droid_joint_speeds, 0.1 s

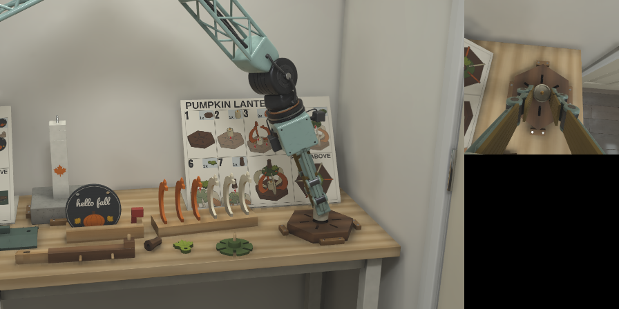R joints -14 60 76 -16 23 31, 1071 222 77, 38 -2 -93, -5 -100 0, 36. Torso joints 191. Camera 496 -1326 728, 21 93 -31, 98 -22 2

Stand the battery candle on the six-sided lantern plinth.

[0.00, 0.04, -0.03, 0.00, -0.01, 0.01, 1.00, 0.000]
